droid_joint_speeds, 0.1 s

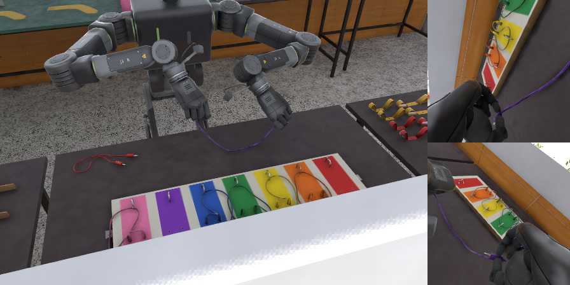R joints 97 30 -78 110 64 -75 61, 507 -6 146, -4 12 -99, 93 37 1, 0, tips 18 34 106, 19 55 108, 7 44 66, -10 41 59, -21 40 54. L joints 83 46 -78 116 32 -104 49, 522 269 70, -1 54 -84, -100 -1 0, 0, tips 18 -34 106, 19 -56 108, 6 -44 67, -10 -41 60, -21 -40 55. Torso joints 191. Base. Camera 1313 -176 748, -74 19 -65, 27 96 -1

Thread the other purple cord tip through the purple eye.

[0.01, 0.57, 0.03, 0.37, 0.05, -0.02, -0.56, 1.00, 0.000, 0.000, 0.000, 0.000, 0.000, 0.000, 0.000, 0.000, 0.000, 0.000, 0.000, 0.000, 0.000, 0.000, 0.000, 0.11, -0.41, 0.08, 0.11, 0.09, -0.36, 0.05, 1.00, 0.000, 0.000, 0.000, 0.000, 0.000, 0.000, 0.000, 0.000, 0.000, 0.000, 0.000, 0.000, 0.000, 0.000, 0.000, 0.000, 0.000, 0.000, 0.00]
